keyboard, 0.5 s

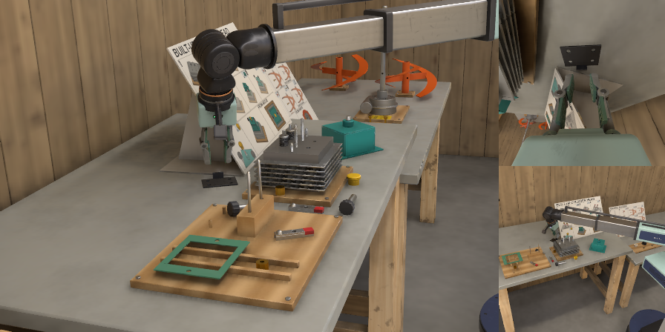R -82 401 1276, -6 94 34, -99 0 -15, 28. Base. Camera 446, -1 32 95, 100 4 0

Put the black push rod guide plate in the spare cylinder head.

> d1 f10
